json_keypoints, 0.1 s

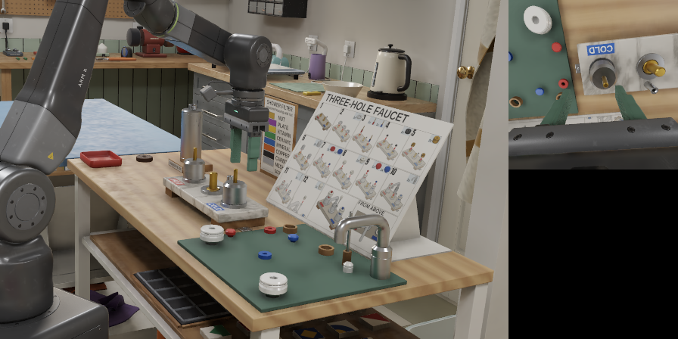R 581 -102 141, 0 0 -100, 47 88 0, 64. Base. Camera -631 -896 495, 82 52 -25, 55 -84 6
{"arm": {"points": [580.9, -102.2, 261.3, 561.3, -139.2, 141.3, 600.6, -65.3, 141.3]}, "base": [0.0, 0.0, 0.000]}

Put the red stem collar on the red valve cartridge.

{"arm": {"points": [574.6, -147.7, 255.8, 557.1, -176.4, 135.9, 591.4, -119.0, 135.8]}, "base": [-0.1, -0.1, 0.000]}
